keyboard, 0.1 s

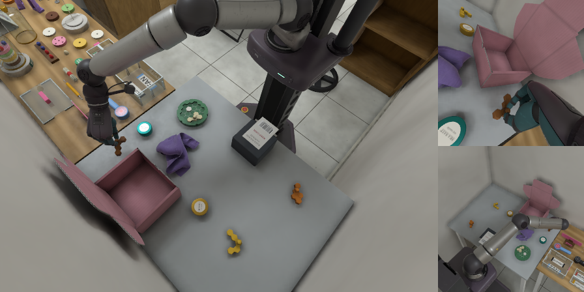R -328 755 379, 0 100 0, 2 0 -100, 3, tips 15 33 124, 16 57 125, 7 44 63, -10 42 56, -22 41 51. Base. Camera 823, 3 90 43, 100 -4 0

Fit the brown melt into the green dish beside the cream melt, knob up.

> d2 r3 w2 e4 x3
